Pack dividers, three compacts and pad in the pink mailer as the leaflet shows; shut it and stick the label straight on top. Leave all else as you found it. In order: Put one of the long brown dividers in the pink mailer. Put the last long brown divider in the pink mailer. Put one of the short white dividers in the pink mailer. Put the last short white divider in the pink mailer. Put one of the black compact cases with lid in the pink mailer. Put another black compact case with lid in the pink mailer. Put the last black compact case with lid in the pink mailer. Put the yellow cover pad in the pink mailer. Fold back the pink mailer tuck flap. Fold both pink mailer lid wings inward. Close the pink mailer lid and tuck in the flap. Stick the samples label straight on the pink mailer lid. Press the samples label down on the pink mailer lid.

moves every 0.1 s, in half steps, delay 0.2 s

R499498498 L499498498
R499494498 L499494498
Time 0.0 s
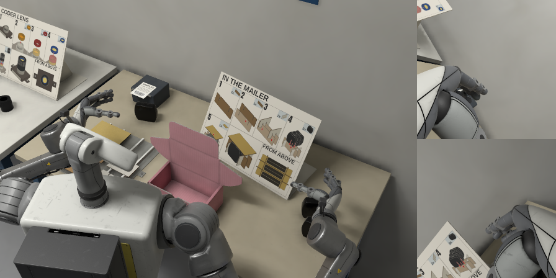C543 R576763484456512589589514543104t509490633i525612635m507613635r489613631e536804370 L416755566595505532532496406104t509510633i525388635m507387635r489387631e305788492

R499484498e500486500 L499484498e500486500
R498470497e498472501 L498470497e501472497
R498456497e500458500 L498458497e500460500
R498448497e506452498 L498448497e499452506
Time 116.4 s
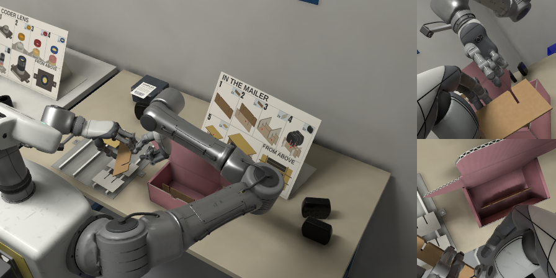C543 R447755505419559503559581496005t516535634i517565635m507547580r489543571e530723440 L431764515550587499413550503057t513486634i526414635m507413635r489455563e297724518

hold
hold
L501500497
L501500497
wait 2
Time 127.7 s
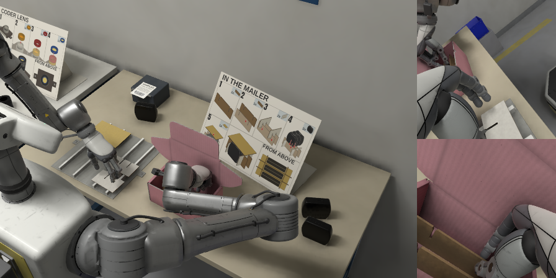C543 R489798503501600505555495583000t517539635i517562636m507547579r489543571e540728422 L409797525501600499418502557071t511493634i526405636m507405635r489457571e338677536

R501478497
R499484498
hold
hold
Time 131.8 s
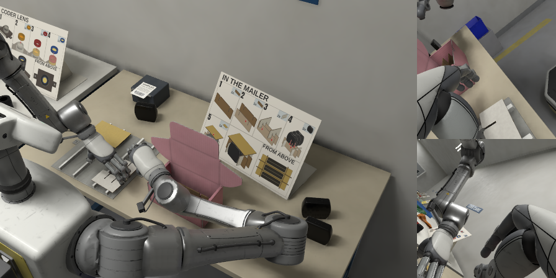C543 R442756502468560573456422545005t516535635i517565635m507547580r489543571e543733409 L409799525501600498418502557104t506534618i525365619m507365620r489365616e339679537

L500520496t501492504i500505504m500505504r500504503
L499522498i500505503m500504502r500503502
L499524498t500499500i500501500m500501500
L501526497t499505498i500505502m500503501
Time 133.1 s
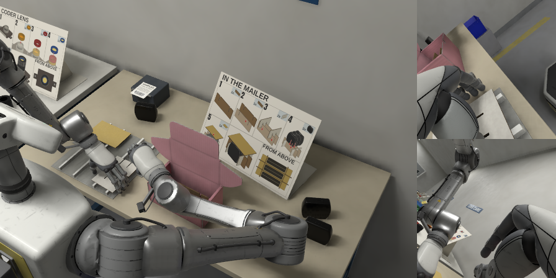C543 R442756502468560573456422545005t516535635i517565635m507547580r489543571e543733409 L409809525503600499418503558104t508519628i525380631m507381632r489380628e338689539

Lt500496502m500506501r500506502
Lt500496502m500505501r500505501
Lt501495502i500504500m500505500r500504500
Lt501495501i500504500m500505500r500505500
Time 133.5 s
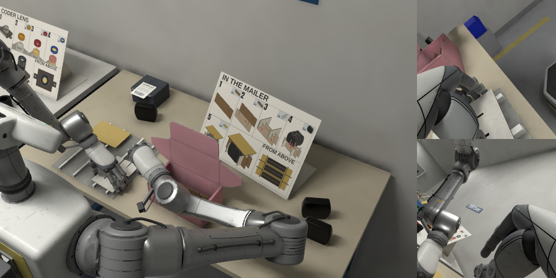C543 R442756502468560573456422545005t516535635i517565635m507547580r489543571e543733409 L409809525503600499418503558104t508513632i525390635m507388635r489387631e338689539

Lt500499500i500499500m500505500r500505500
Lt500497501i500501500m500501500r500501500
Lt500491502i500504501r500501500
Lt500488503i500505501m500501500
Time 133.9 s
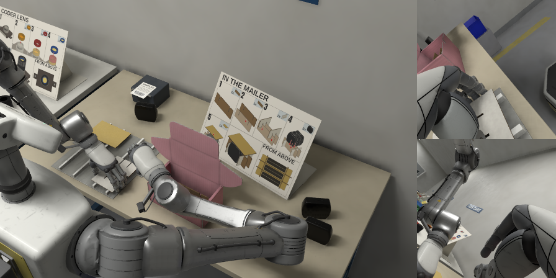C543 R442756502468560573456422545005t516535635i517565635m507547580r489543571e543733409 L409809525503600499418503558103t509511632i525391635m507393635r489392631e338689539

Lt500489503
Lt500490503i499507501m500504501r500503501
Lt500489503
Lt500489503m500504500
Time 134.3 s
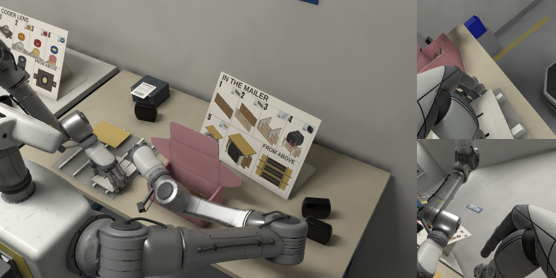C543 R442756502468560573456422545005t516535635i517565635m507547580r489543571e543733409 L409809525503600499418503558102t509510633i525392636m507392635r489392631e338689539

Lt500489503r500502500
L499484498t500489503i500505501
L499460498t500489503
L507438496494492502500t500489503
L518426491484476505500t500489503m500502500
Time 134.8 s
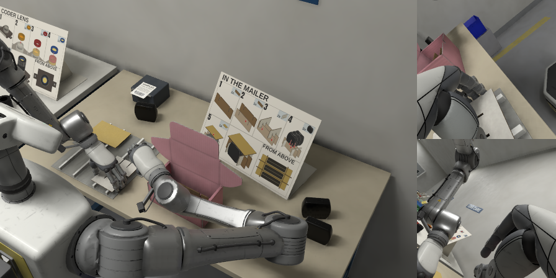C543 R442756502468560573456422545005t516535635i517565635m507547580r489543571e543733409 L409808525503600499418503558101t509510633i525393635m507394635r489392631e338688539

R500498496 L531428490477460508500t500489503
L539438487469446511500t500489503
L542448485464440511500t499489503m500503500
L542450485465438508500t499490502r500503501
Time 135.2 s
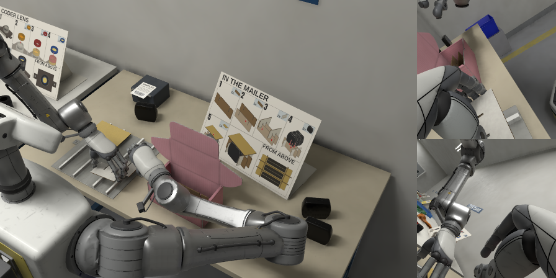C543 R442756502468560573456422545005t516535635i517565635m507547580r489543571e543733409 L412794524501599490410505544101t509510633i525393635m507393635r489392631e338677536

L541450486464438504500t499490502
L539450482464438499500t500491502i500504501
L538452481463440495500t499497501
L535452480466442491500t499509498i500497499m500502500
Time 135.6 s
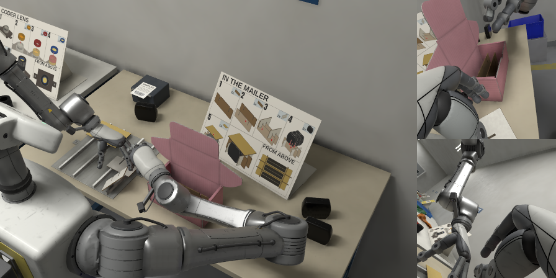C543 R442756502468560573456422545005t516535635i517565635m507547580r489543571e543733409 L422783520505593465400505499090t510502635i525397636m507396635r489394632e333676535

L532454484469442489500t499506498i500500499m500505500r500503499e401626475
L529456486471442488500t500502498m500505500e421628472
Re500502500 L520470490482462490500i500503499m500505500r500504500e454588480
L507488496493484493500t501497500i500504500m500505500r500506500e482542490
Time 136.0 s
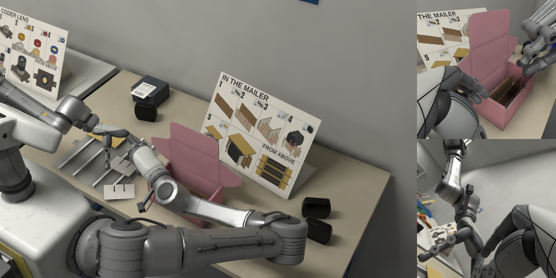C543 R442756502468560573456422545005t516535635i517565635m507547580r489543571e543733409 L430773515526582449410502458091t509505634i525397636m507398635r489396632e315694531

L503498498t501495500i500505500m500505500e496514498
Lt501495500i500506500m500505500r500505500e500508500
L501500497500500500500t501496500m500505500r500505500
Lt501495500i500505500m500505500r500505500
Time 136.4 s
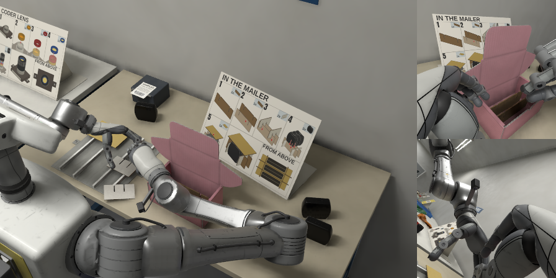C543 R442756502468560573456422545005t516535635i517565635m507547580r489543571e543733409 L433769515539576448418502442081t510501634i525402636m507405635r489403631e309704529

Lt501495500i500505500m500505500r499505500
Lt501495500i500505500m500505500r499505500
Lt501495500i500505500m500505500r500505500
Lt501495500i500505500m500505500r500505500
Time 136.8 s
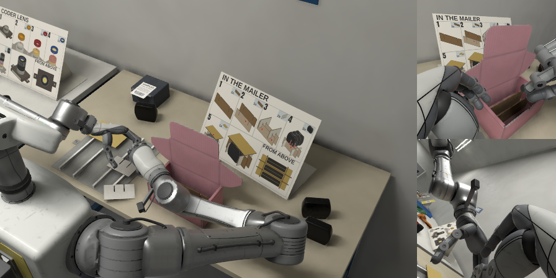C543 R442756502468560573456422545005t516535635i517565635m507547580r489543571e543734409 L433770515539576448418502442068t511494634i525408635m507411635r489409631e309705529

L499502498503504501500t500501500i500494500m500490500r500492500
L494510502508514502500t499506500i500488500m500485500r500487500
L489520505516526506500t498510500i500486500m500484500r500486500
L485528510524538508500t498511500i500488500m500488500r500489500
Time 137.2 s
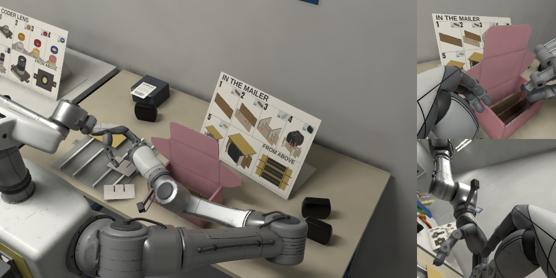C543 R442756502468560573456422545005t516535635i517565635m507547580r489543571e543734409 L433770515538576448418502443060t512490634i525412635m507414635r488412631e309704529

L480534513530548509500t498511500i500491500m500489500r500490500
L476538515533554510500t498510499i500491500m500489500r500489500
L473540517536556508500t499510497i500490497m500489498r500489498
L470544517537558505500t499510496i500490496m500490496r500489496
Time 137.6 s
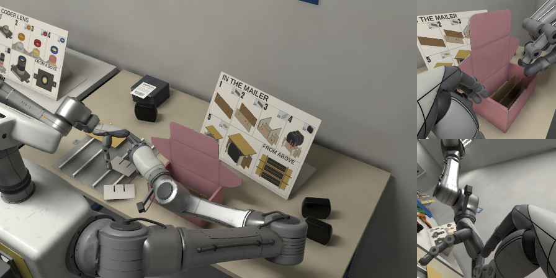C543 R442756502468560573456422545005t516535635i517565635m507547580r489543571e543734409 L430776517522585452406506466093t510504634i525394636m507395636r488394632e319691533

L468546513537558502500t499508496i500491496m500492496r500492496
L468546513537558498500i500495497
L468544513535556495500
L470542512532552494500t500501499
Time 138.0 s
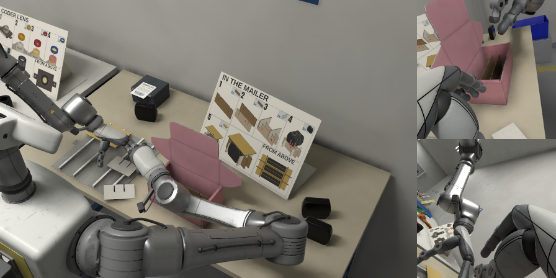C543 R442756502468560573456422545005t516535635i517565635m507547580r489543571e543734409 L423786522504596471401506508104t508516630i525382632m507381632r488380628e335678536

L475534509526544496500
L482526505519534497500
L489514502512520497500
L494506499506508498500
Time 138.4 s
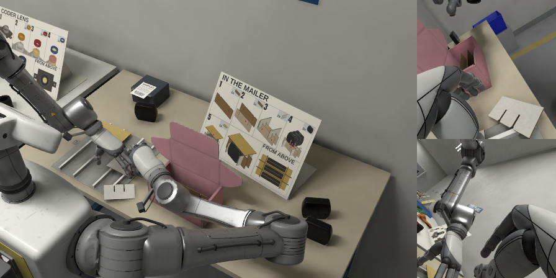C543 R442756502468560573456422545005t516535635i517565635m507547580r489543571e543733409 L417795525501600493411504545104t508518629i525380630m507379631r488379627e339679537

hold
hold
L504500491499490503500t500499501i500500501m500502501r500503501
L507502486499476503500t500496502i500504502m500504502r500504502
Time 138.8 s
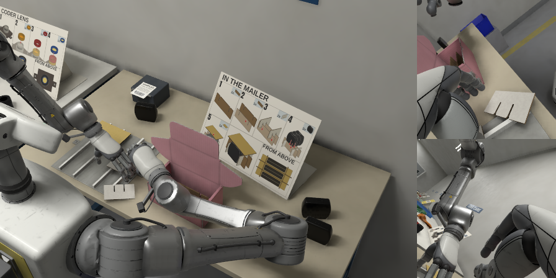C543 R442756502468560573456422545005t516535635i517565635m507547580r489543571e543733409 L415797526503600499416503554104t508518628i525380630m507379631r488379627e340680537

L511504476500464504500t500492502i500504501m500503500
L512504471502454506500t500499500i500502501m500501500r500500501
L513504468502450506500t499500500i500499500r500500501
L513506468503448505500t499490502i500506502m500504501r500501500
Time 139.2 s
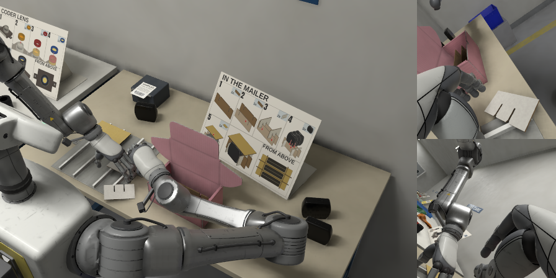C543 R442756502468560573456422545005t516535635i517565635m507547580r489543571e543733409 L417798524500600499409501541104t508514630i525383632m507383632r488382629e336683537

L514506470503448505500t500475504i499514503m500508502r500501500e469574496
L515506471502450503500t499504500i500499500m500499501e486564500
L513512475501460502500t498504500i500498500m500499500
L507520481501472502500t498514497i501493499m500496500
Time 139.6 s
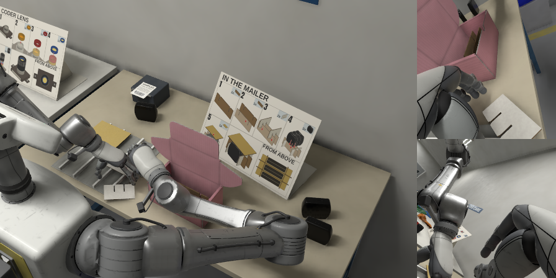C543 R442756502468560573456422545005t516535635i517565635m507547580r489543571e543733409 L419800518495600499400495505098t510502633i524390634m507387633r488383629e328696537

L504530491503486501500
L501534494
L501522497
hold
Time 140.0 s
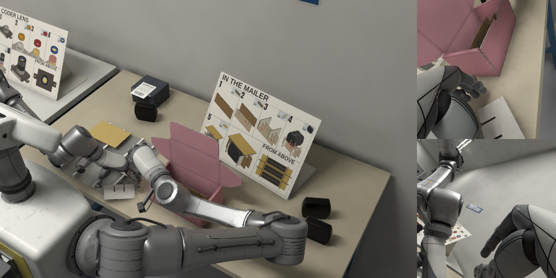C543 R442756502468560573456422545005t516535635i517565635m507547580r489543571e543733409 L421804515494600498402493483104t509512631i525384633m507383634r488383629e328707537

hold
hold
L499504498
L499508498
L499510498
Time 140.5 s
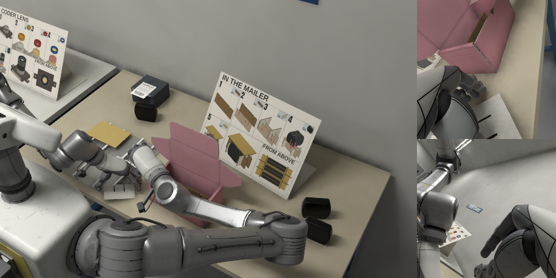C543 R442756502468560573456422545005t516535635i517565635m507547580r489543571e543733409 L421807515494600499402494483104t508514631i525384633m507383634r488383629e328710536

L499510498
hold
hold
L501498497
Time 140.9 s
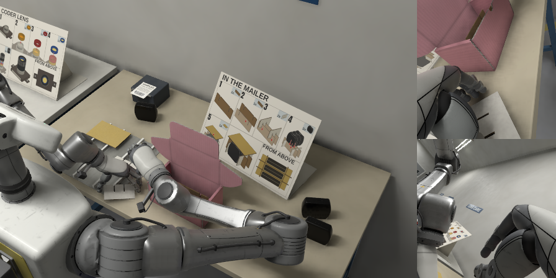C543 R442756502468560573456422545005t516535635i517565635m507547580r489543571e543733409 L421809515494600499402494483104t508514631i525384633m507383634r488383629e328712536

hold
Lt500498501i500503501m500503501r500502501
Lt501495502i500506502m500506501r500505502
Lm500506501r500505502
Lt500497502m500504501r500504501
Li500503501m500504501r500505500
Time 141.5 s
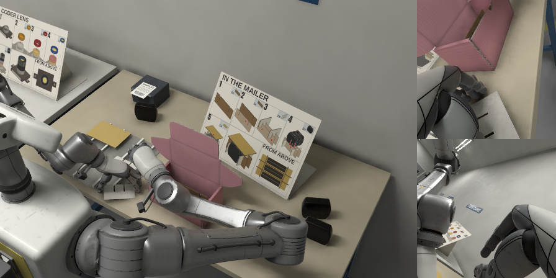C543 R442756502468560573456422545005t516535635i517565635m507547580r489543571e543733409 L421809515494600499402494483104t509512632i525387634m507386634r488385630e328712536

Lt500497501i500504501
Li500503500m500501500r500503500
Lt500496501i500502500m500501500r500505500
Lt500492502i500504501m500503500
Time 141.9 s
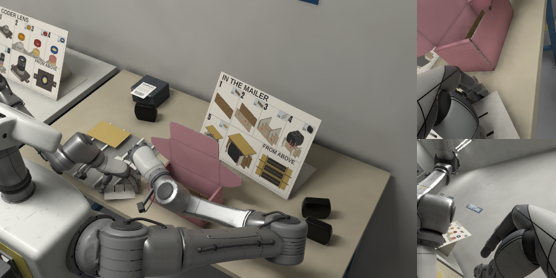C543 R442756502468560573456422545005t516535635i517565635m507547580r489543571e543733409 L421809515494600499402494483102t509510633i525392636m507391635r489391631e328712536

Lt500494501i500503501
Lt500493502i500504501m500504500r500502500
Lt500494501r500502500
Lt500493501i499504500m500503500r500502500
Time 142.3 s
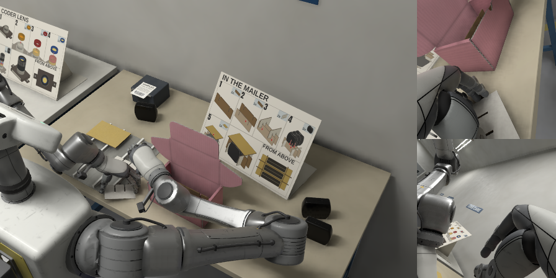C543 R442756502468560573456422545005t516535635i517565635m507547580r489543571e543733409 L421809515494600499402494483097t509506634i525394636m507392635r489396631e328712536

Lt500492501
Lt500493501
Lt500496501i500501500
Lt500499500m500501500
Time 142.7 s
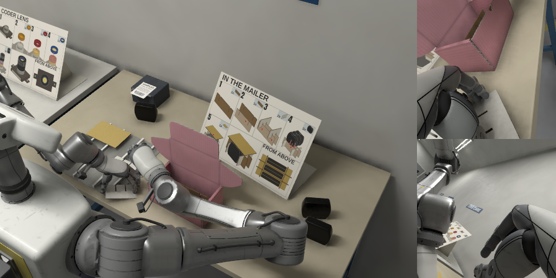C543 R442756502468560573456422545005t516535635i517565635m507547580r489543571e543734409 L421809515494600499402494483092t510504635i524398636m507394635r489398631e328712536

Lt500501500i500499500m500499500r500499500
hold
Li500498500m500498500r500498500
Lt500501500m500498500r500498500
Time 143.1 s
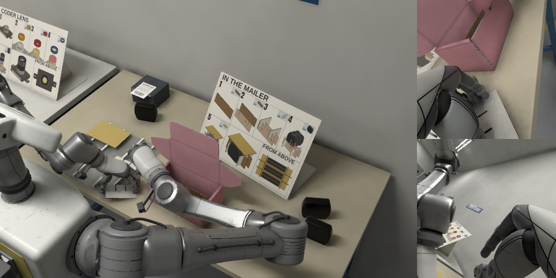C543 R442756502468560573456422545005t516535635i517565635m507547580r489543571e543734409 L421809515494600499402494483093t509505634i524397636m507394635r489398631e328712536

Lt500503499i500499501m500496500r500496500
Lt499509496i500490498m500492498r500492500
Lt499508496i500487496m500492498r500490499
Li500488496r500490498
Lt500501500i500496499r500494498
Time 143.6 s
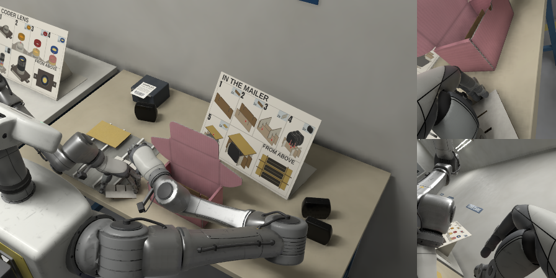C543 R442756502468560573456422545005t516535635i517565635m507547580r489543571e543733409 L421809515494600499402494483103t509509633i525392636m507388635r489392631e328712536

Li500501500
hold
hold
L502498506
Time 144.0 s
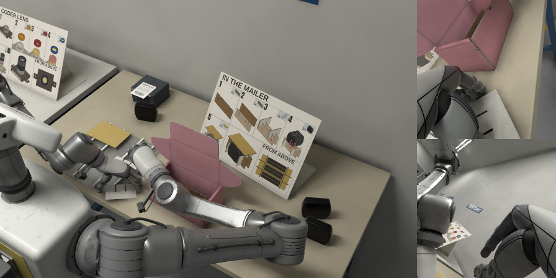C543 R442756502468560573456422545005t516535635i517565635m507547580r489543571e543733409 L421809515494600499402494483104t508514631i525383633m507383633r488383629e328712536

L503500512
L502502515
L502502511
L502502506
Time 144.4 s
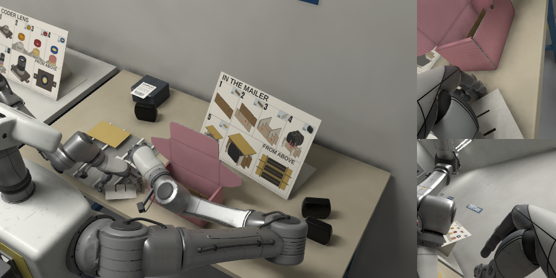C543 R442756502468560573456422545005t516535635i517565635m507547580r489543571e543733409 L421809516494600499402494483104t508514631i525384633m507383633r489382629e328711536

hold
hold
hold
Lt500496502i500504502m500503502r500503502
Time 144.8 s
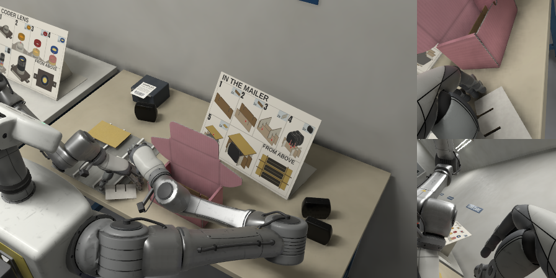C543 R442756502468560573456422545005t516535635i517565635m507547580r489543571e543733409 L422810518494600499402494483104t508514631i525384633m507383633r489382629e328711536

Lt501495502i500505502m500505502r500505502
Lt501494502i500505502m500505502r500505502
Lt501495501i500504501m500506501r500505501
Lt500498501i500503501r500505500
Lt499504499m500505501
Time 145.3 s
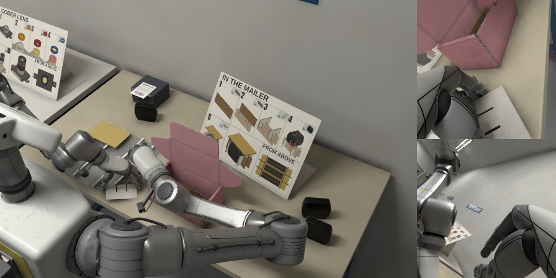C543 R442756502468560573456422545005t516535635i517565635m507547580r489543571e543733409 L422810518494600499402494483104t509509633i525389635m507386635r489388631e328712536

Lt499503499m500501500r500502500
Lt500496501i500504501m500501501r500503500
Lt500492502i500505501m500503501r500499500
Lt500492502i500507500m500505500r500505500
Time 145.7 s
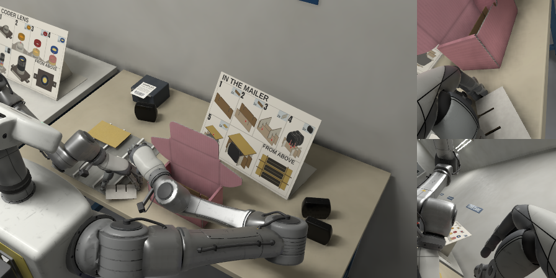C543 R442756502468560573456422545005t516535635i517565635m507547580r489543571e543733409 L422810518494600499402494483104t509511633i525391636m507389635r489392631e328712536

L499500498t500493502m500506500
Lt500494502i500506501
Lt500493502m500503501
Lt500492502
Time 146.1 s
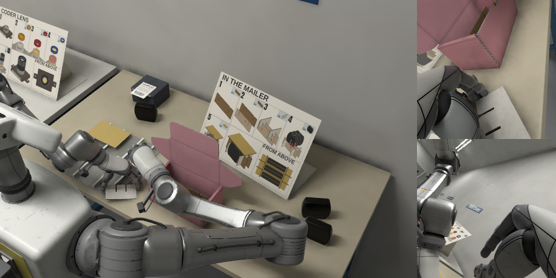C543 R442756502468560573456422545005t516535635i517565635m507547580r489543571e543734409 L422810518494600499402494483102t509509633i525392635m507391635r489397631e328712536

Lt500492502
L499498498t500492502m500503500
L499492498t500493502
L499486498t500493501
L501482497t500494501i500503500r500496500
L501478497t499497500m500501500r500494500
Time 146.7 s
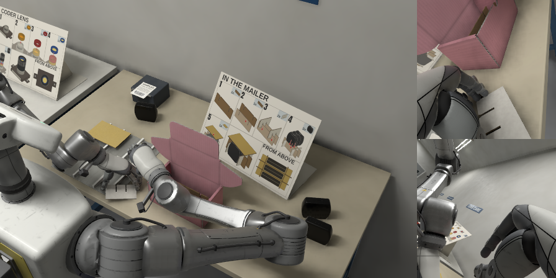C543 R442756502468560573456422545005t516535635i517565635m507547580r489543571e543734409 L422809518494600499402494483098t509507634i525394636m507391635r489398631e328711536

L501474497t499507498i500495499m500499500
L499478498t499505498
L499488498
hold
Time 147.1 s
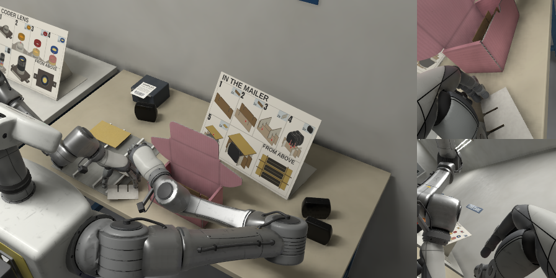C543 R442756502468560573456422545005t516535635i517565635m507547580r489543571e543733409 L422805518494600499402494483092t510503635i525396636m507393635r489392631e328707537

hold
hold
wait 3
Le496512498
Le480532491
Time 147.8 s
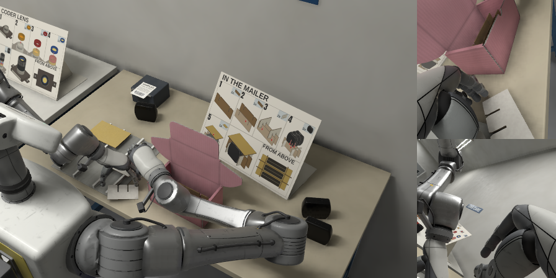C543 R442756502468560573456422545005t516535635i517565635m507547580r489543571e543733409 L422804518494600499402494483097t509506634i525393635m507392635r489392631e328706537

Le469552484
Le464560480
Le466566477
Le469568474
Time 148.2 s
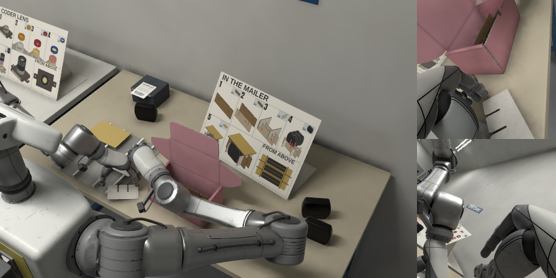C543 R442756502468560573456422545005t516535635i517565635m507547580r489543571e543734409 L422804518494600499402494484097t509506634i525393635m507392635r489392631e324712535

Le472574471
Le474578467
Le479580464
Le483584459
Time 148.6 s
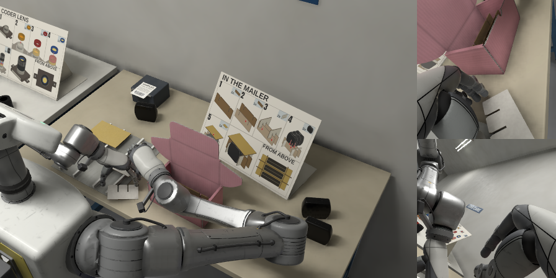C543 R442756502468560573456422545005t516535635i517565635m507547580r489543571e543733409 L422804518494600499402494484097t509506634i525393635m507392635r489392631e317726529

Le487588454
Le494592449
Le502596444
Le510600437
